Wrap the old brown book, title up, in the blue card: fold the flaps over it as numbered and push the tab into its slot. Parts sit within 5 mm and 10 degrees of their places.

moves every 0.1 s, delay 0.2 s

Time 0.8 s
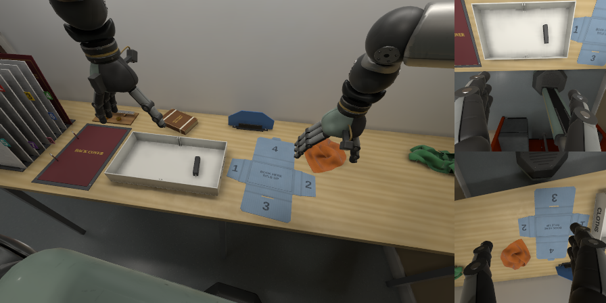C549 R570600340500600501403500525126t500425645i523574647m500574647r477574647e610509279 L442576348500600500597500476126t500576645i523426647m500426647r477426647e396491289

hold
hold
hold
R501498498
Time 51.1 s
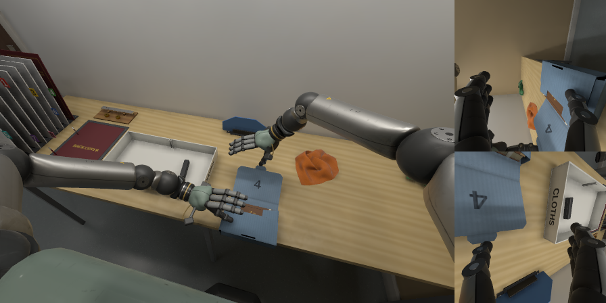C549 R522644374443582505418443506126t500424645i523574647m500574647r477574647e590562303 L507645316592524468477597507126t500571646i523426647m500426646r477426647e386577309

R500506494
R499511494
R500516494e497507500
R500518498 Lt500524487
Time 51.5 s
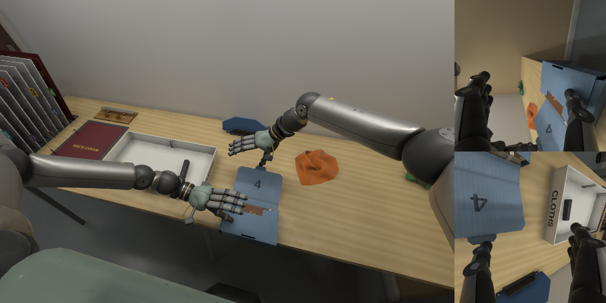C549 R522644373443582505418443505126t500424645i523574647m500574647r477574647e592561302 L507645316592524468477597507126t500570647i523426647m500426646r477426647e386577309

R501518499
R501517499t500501501 Lt500525486
R500514498 Lt500526486
R500510497
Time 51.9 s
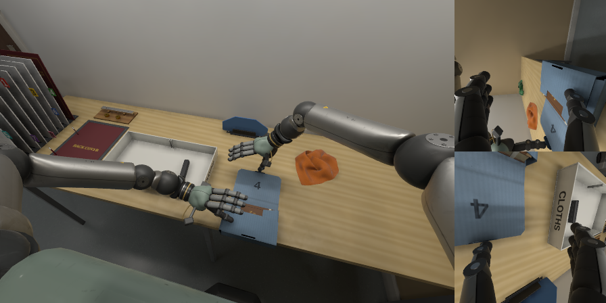C549 R522651372443582504418443506126t500424645i523574647m500574647r477574647e591564303 L507645316592524468477597508126t500570647i523426647m500426646r477426647e386577309

R500507495 Lt500526485
R499504494t500501500 Lt500526485
R499504495 Lt500527484
R500504497
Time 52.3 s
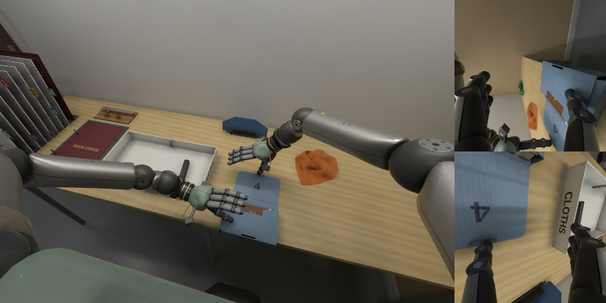C549 R521656371443582504418443506126t500424645i523574647m500574647r477574647e590567302 L507645316592524468477597508126t500571646i523426647m500426646r477426647e386577309

R501504499
R502501499500501501500
R504492499500501503500 Lt500526486
R509482499500502505500t500499499 Lt500525486
